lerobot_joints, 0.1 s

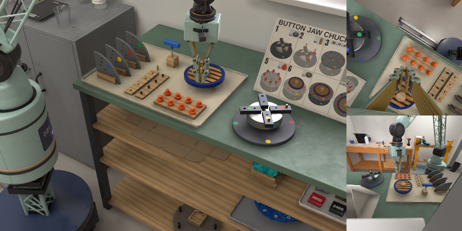R joints -4 32 103 0 46 -78, 767 54 135, -2 0 -100, -99 13 2, 6. Torso joints 57. Base. Camera 778 -1314 1025, -7 78 -62, 100 6 -4
{"j1.pos": -4.1, "j2.pos": 31.9, "j3.pos": 103.0, "j4.pos": 0.3, "j5.pos": 46.3, "j6.pos": -78.5, "grip.pos": 3, "t1.pos": 57.2, "forward.pos": 0.0, "left.pos": 0.0, "turn_left.pos": 0.0}

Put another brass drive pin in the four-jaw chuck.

{"j1.pos": -2.8, "j2.pos": 34.9, "j3.pos": 95.8, "j4.pos": -0.1, "j5.pos": 49.5, "j6.pos": -79.3, "grip.pos": 0, "t1.pos": 57.2, "forward.pos": 0.2, "left.pos": -0.1, "turn_left.pos": 0.0}
